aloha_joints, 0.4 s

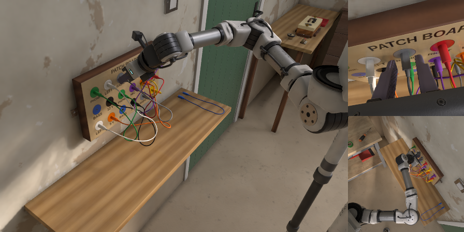R joints 51 102 -82 112 -120 81 -103, 844 10 1125, 70 -17 -69, -23 -97 0, 29. Torso joints 688. Base. Camera 417 737 1608, 26 -75 -61, -93 -36 5
[0.897, 1.788, -1.423, 1.946, -2.094, 1.418, -1.802, 0.26, 0.688, 0.000, 0.000, 0.000]

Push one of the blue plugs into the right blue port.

[0.983, 1.831, -1.332, 2.051, -2.002, 1.473, -1.787, 0.26, 0.688, 0.000, 0.000, 0.000]
